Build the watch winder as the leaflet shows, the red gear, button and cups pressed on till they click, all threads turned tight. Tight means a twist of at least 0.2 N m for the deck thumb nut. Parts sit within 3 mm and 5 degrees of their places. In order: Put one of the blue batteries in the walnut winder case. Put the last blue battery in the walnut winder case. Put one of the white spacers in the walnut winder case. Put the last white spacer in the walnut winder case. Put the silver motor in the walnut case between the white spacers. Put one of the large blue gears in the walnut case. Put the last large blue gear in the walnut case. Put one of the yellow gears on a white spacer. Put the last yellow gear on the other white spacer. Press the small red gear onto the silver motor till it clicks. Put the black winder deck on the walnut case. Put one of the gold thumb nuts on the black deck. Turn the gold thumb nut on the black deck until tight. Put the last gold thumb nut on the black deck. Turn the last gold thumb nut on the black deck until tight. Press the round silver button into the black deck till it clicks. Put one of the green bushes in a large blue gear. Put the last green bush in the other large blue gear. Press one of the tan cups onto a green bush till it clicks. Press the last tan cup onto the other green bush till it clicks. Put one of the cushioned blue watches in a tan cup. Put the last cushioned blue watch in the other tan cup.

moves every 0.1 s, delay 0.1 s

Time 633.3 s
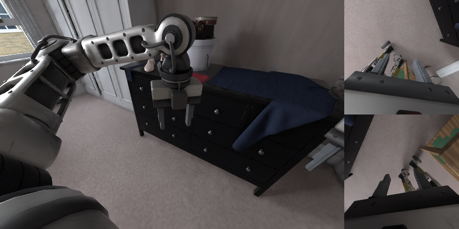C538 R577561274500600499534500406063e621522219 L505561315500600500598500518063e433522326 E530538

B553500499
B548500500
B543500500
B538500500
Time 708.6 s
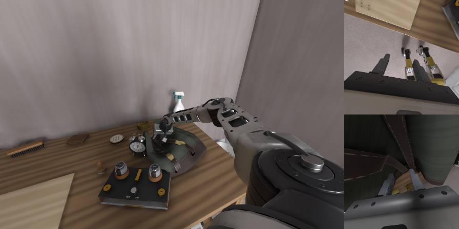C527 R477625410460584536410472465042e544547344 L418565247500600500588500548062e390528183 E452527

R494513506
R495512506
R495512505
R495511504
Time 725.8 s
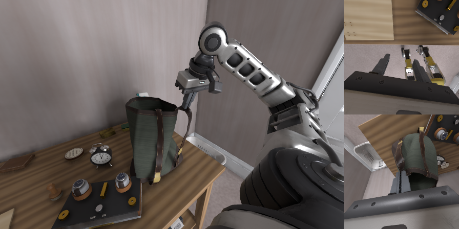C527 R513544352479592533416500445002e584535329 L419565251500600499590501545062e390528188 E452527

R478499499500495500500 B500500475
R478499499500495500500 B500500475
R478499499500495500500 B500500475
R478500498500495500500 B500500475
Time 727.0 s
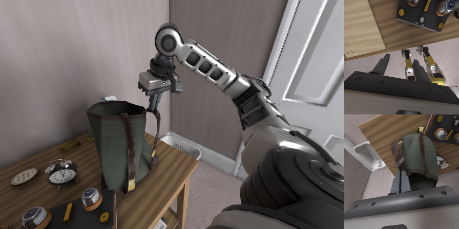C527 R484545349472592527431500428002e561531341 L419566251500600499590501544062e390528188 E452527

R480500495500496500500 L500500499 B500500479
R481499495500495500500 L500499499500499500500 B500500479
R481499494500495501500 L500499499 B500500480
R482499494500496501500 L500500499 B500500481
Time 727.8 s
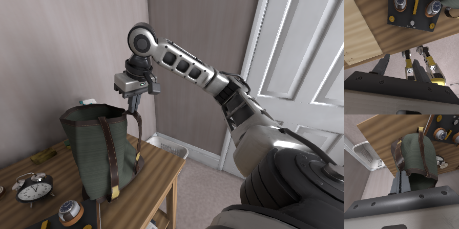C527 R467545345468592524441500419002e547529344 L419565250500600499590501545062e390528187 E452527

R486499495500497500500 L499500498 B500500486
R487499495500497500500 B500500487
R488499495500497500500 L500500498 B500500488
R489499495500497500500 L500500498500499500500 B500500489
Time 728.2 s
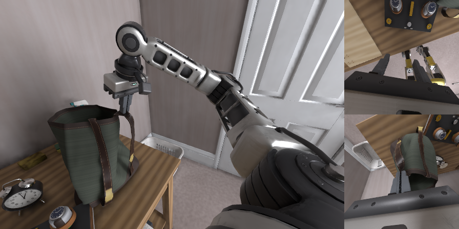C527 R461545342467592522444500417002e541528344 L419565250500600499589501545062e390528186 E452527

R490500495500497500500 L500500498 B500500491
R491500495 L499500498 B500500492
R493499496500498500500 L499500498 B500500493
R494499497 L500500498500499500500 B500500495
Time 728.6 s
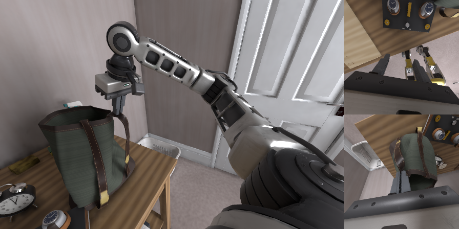C527 R457545340467592520448500415002e537528344 L418565249500600499589501546062e390528185 E452527

R494499497500499500500 L500500498 B500500496
R495500498501499500500 L499500498
R497499499 L499500498
R498499498500499500500 L500500498500499500500
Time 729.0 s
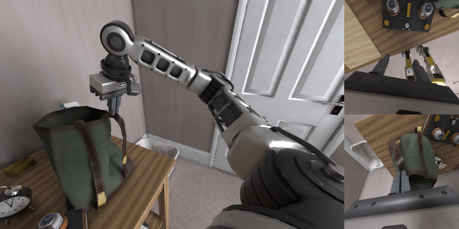C527 R454545339466592520449500414002e535527344 L418565248500600499588501547062e390528184 E452527

L500500498
R499500499
R500500500
hold
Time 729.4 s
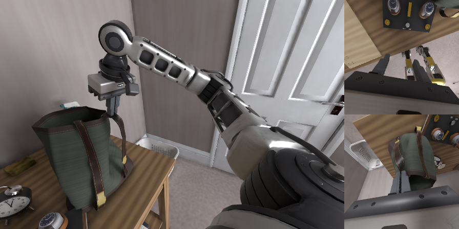C527 R453544339466592520450500413002e534527344 L418565247500600499588501548062e390528184 E452527

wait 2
E510500
E535500
E569500
E597500
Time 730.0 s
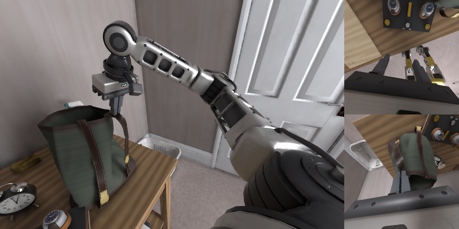C527 R458545341467592521446500416002e539527343 L419565251500600499590501544062e388528189 E454527

E611500
E604500
E579500
hold
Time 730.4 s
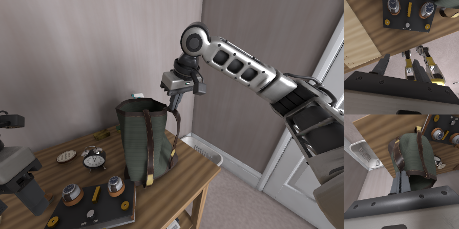C527 R509545349478592533416500446002e584527317 L436565283499600499600501503062e382528240 E479527

hold
hold
hold
hold
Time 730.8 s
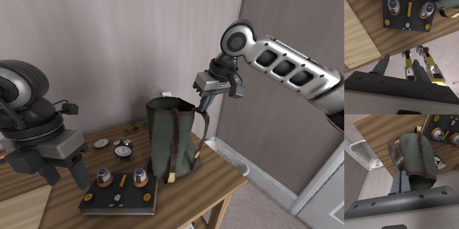C527 R528545346484592536409500459002e597527303 L446565293499600500599501487062e386528258 E488527

hold
hold
L503496506502498500500
L507491514504496500500
L514484526507494500500
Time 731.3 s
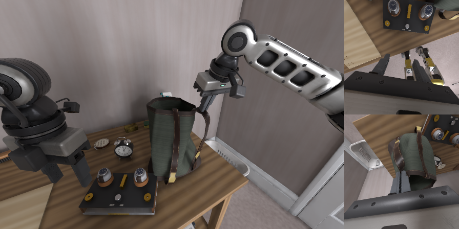C527 R528544346484592536409500459002e597527303 L447564295499600501599501489062e386528259 E488527

L519478537510491500497
L521475542512489500500
L521474544513489500500
L522476546513489500500
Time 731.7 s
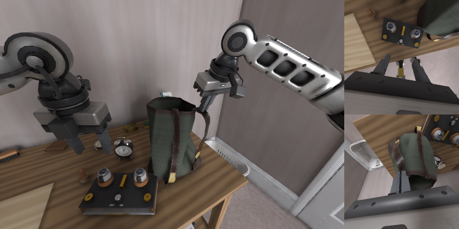C527 R528545346484592536409500459002e597527303 L455555311498599516600502503059e394523267 E488527

L523479547513489500500
L522484546511490500500
L521488545509491501497
L520493544507491502500
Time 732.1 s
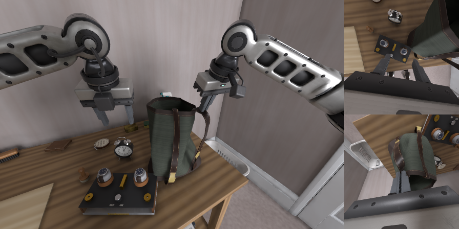C527 R528545346484592536409500459002e597527303 L464547330494595531598500518059e407517277 E488527

L520496544507492502500
L521498544507492502500
L520500544507492502500
L520501544507493502500
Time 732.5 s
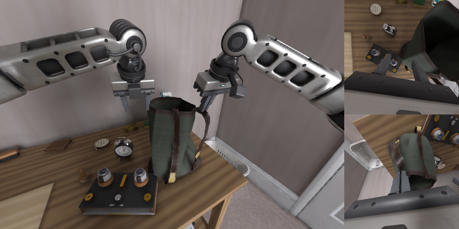C527 R528544346484592536409500459002e597527303 L473545349487591538595501531056e423514284 E488527

L519501542506494502500
L514500531505495501500
L508500520504496501500
L503500510
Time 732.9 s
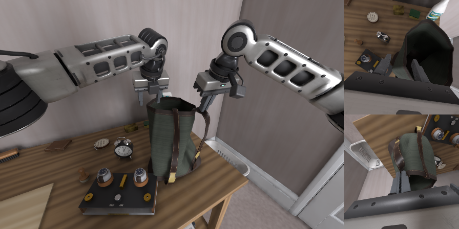C527 R528545346484592536409500459002e597527303 L480545364481588544592500539056e442514288 E488527

L502501504
L501501502
hold
hold
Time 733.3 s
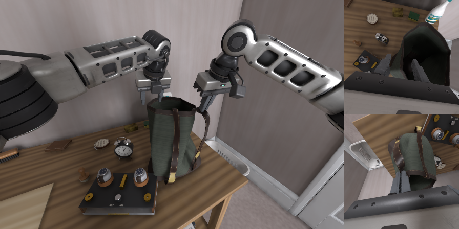C527 R528545346484592536409500459002e597527303 L481545367480587545592500540056e446515289 E488527

hold
L499505504501499500497
L498510508502498500494
L497515512503498501500
L496517513503498502500
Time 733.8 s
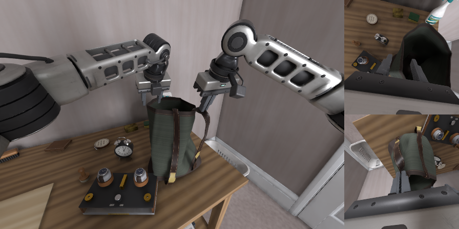C527 R528545346484592536409500459002e597527303 L480547368480587545591500541050e447516289 E488527

L496517512
L496516510
L496516509
L496516508
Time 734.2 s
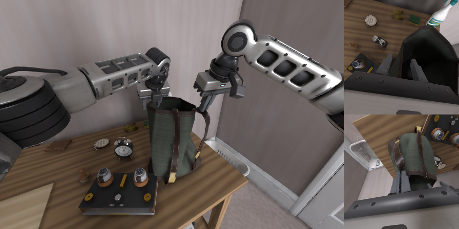C527 R528545346484592536409500459002e597527303 L479554373477585547590500543050e449520290 E488527

L497514507
L497511505
L498506503
hold
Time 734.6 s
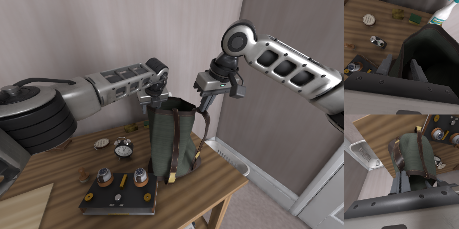C527 R528545346484592536409500459002e597527303 L477561376477585547590500543050e450523291 E488527

hold
L500500500501500500460
L500500500501500500460
L500500500500500500467
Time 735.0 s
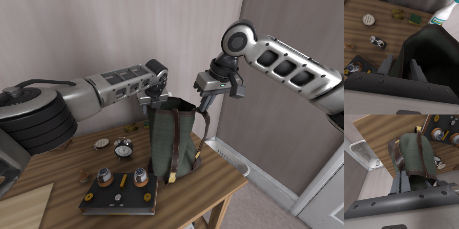C527 R528545346484592536409500459002e597527303 L477561377477585548590500543033e449524291 E488527

hold
hold
hold
hold
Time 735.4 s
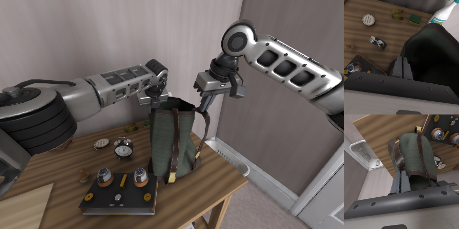C527 R528545346484592536409500459002e597527303 L477561377477585548590500543002e449524291 E488527

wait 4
L500500501
hold
L500500500
hold
R499499500 L499499499
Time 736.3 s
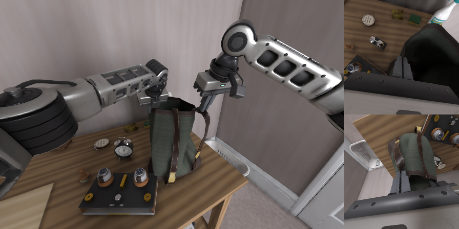C527 R528545346484592536409500459002e597527303 L477561377477585548590500543002e450524291 E488527

R498498504500499500500 L499496496501499500500
R497498507 L498493493502498501500
R495497509501499500500 L497492490503498502500
R495497510501498500500 L496491489503498502500
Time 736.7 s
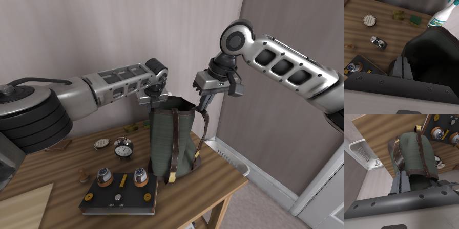C527 R528544348483592536409500459002e596527304 L477560376476584549590500544002e447523291 E488527

R494497510501498500500 L496490488503498501500
R495497510501498501500 L496490488503498501500
R495497511501498501500 L496489488503498502500
R495497511501498500500 L497489489502497502500
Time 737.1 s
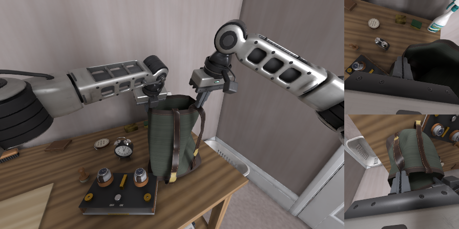C527 R525543352482591537410500456002e593527305 L475556371473581552589499546002e440520290 E488527

R495497510501498500500 L497490489502497501500
R496497508 L497491491502498501500
R497497504 L498493494
R499498501501500500500
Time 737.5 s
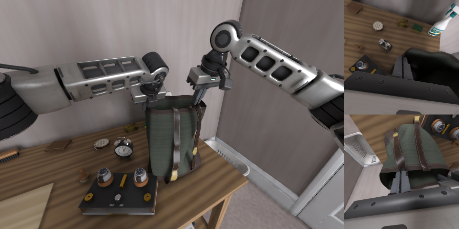C527 R523542357481591537411500454002e590527307 L474553366469578554587500549002e437517288 E488527

L500497499
hold
hold
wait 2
R496497500 L498498498501500499500
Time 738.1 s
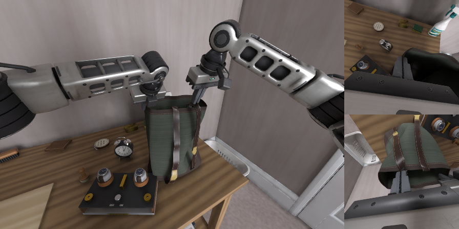C527 R523542357480591538411500454002e590526307 L473552366469578554587500549002e436517288 E488527

R491495500 L495499496501500498500
R487493500 L492500495501500497500
R486492500 L493500495501499497500
R487492500 L493500495501499497500
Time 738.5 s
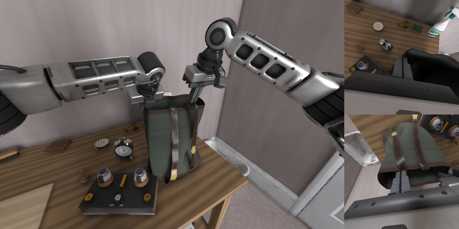C527 R520541357480591537411500454002e587525308 L472553365471578556587497549002e432517288 E488527

R487493500 L493501495501500497500
R487494502 L493501495501500497500
R487494504 L493500495501499497500
R488494505501499500500 L494500494501498498500
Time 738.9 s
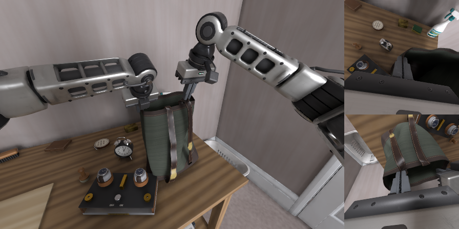C527 R514538358481591537411500454003e581523310 L468553363474578558587492549002e427518286 E488527

R490495506501498500500 L494500494501496498500
R492497508501498501500 L494500495500494499500
R493498509501498501500 L495499495500493500500
R494499509501498501500 L496499495500492500500
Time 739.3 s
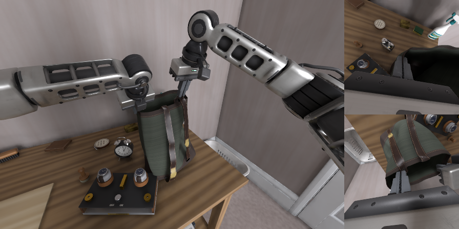C527 R509536361479590538412500452003e577522311 L466554361473577557584489553002e424518286 E488527

R493499509502498500500 L496499494500492500500
R493499510502498500500 L495499494499492500500
R494498510 L495499494499492500500
R494498508501498501500 L496499495500493499500
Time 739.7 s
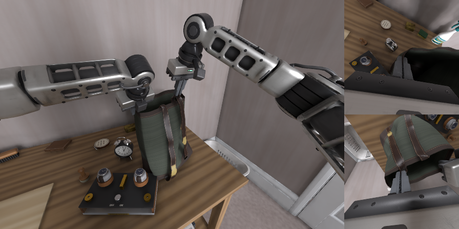C527 R506537365478590538414500449003e573522312 L464554359467577554577490563002e425517286 E488527

R495498507 L498499496500495499500
R497498504 L499498497500497500500
hold
L500499499
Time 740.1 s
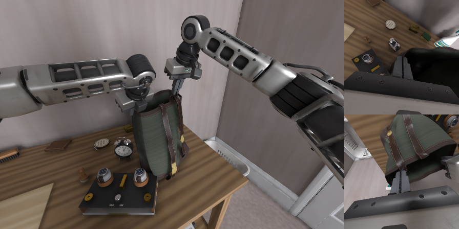C527 R504537368476589538415500448003e571522313 L462554358463578551572489568002e426517286 E488527

hold
hold
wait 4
R501499500
R502500500500501502500 L502499500499500500500
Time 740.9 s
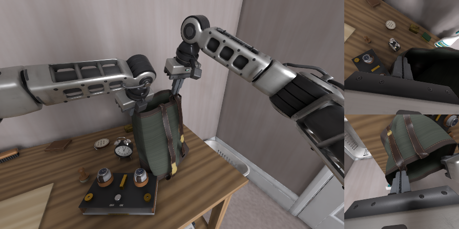C527 R504536368476589539415500448003e571522313 L462554358463577551572489568002e426517286 E488527

R504502501499502504500 L504498502499501501500
R507503501497504505500 L506498503499502502500
R508504501497505506500 L505498504498502502500
R508505502497506507500 L505499504498502501500
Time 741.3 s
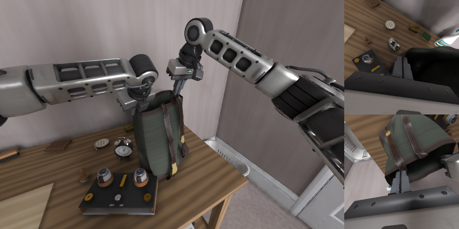C527 R506538369473589537413495451003e573523312 L464554359463577551574491567002e428517286 E488527

R508505502497506507500e513505497 L505499504499502501500
R509505502496506507500 L505499504499502502500
R509504501496505507500 L505499503498503502500
R507504501497504506500 L505499503
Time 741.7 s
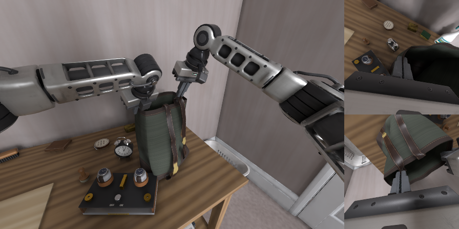C527 R510540370467588536410483459002e578526312 L466554361462578551576495565002e431517287 E488527

R505503501498503504500 L504499503499502501500
R503501500499502502500 L503499502
R501500500
hold
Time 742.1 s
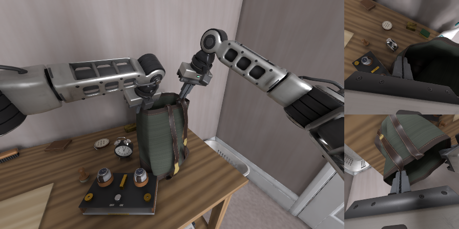C527 R512541371463586534410476464002e581528311 L468554362463578550578497562002e433517288 E488527

hold
R500500500500500500540
R500500500500500500540
R500500500500500500536
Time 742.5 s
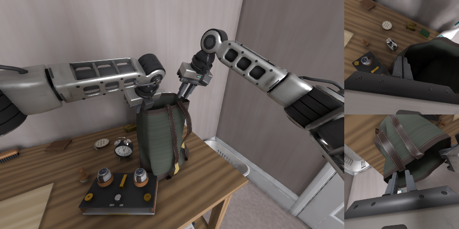C527 R512541371463586534410476464035e581528311 L468554362463578551578497562002e433517288 E488527

hold
hold
hold
R501496499
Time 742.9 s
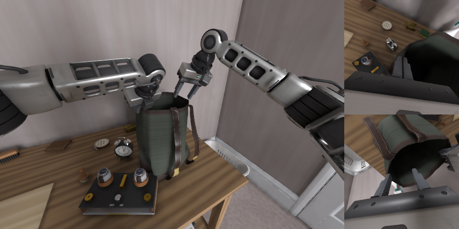C527 R512541371463586534410476464056e581528311 L468554362463578551578497562002e433517288 E488527

R502488499
R505486505502502498500
R510492516505507495500
R514499525507511493500
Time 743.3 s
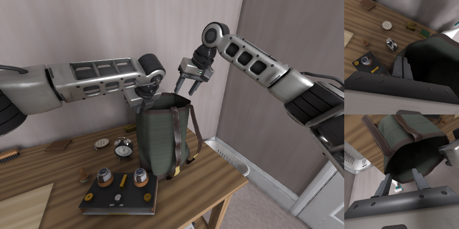C527 R514537372466586537408478466056e580526311 L468553362463578551578497562002e433517288 E488527

R515502530508513492500
R513503526508512493500
R509502518506508495500
R506501510503505497500
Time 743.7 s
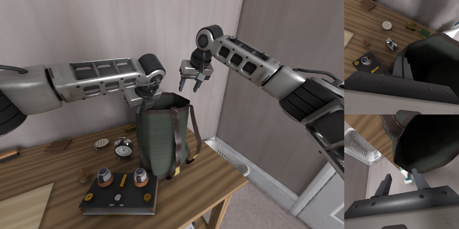C527 R519538384482584551402491481056e577524312 L468554362463578551578497562002e434517288 E488527

R503501505
hold
hold
hold
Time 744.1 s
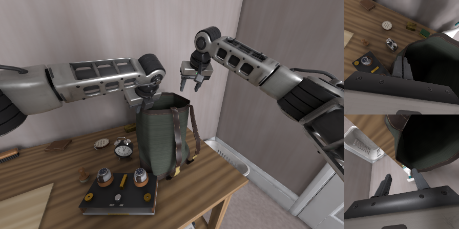C527 R520539386485584552402493484056e575524312 L468554362463578551578497562002e433517288 E488527

hold
hold
hold
hold
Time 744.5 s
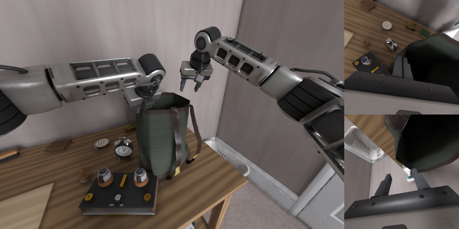C527 R520539386485584552402493483056e576524312 L468554362463578551578497562002e433517288 E488527

R501505496501498499500
R502512493501497497496
R504518491501496496500
R504521491501495495500
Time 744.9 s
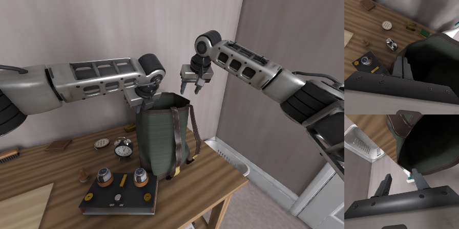C527 R521542384486584553402496480056e578525312 L468553362463578551578497562002e433517288 E488527

R502521495
R499518502
R498517507
R498516508
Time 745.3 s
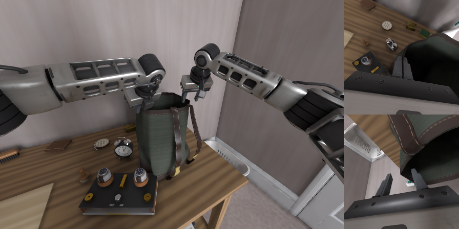C527 R521550383487584553403500477052e581530311 L468553362463578551578497562002e433517288 E488527

R498514508
R499511507
R499507504
hold
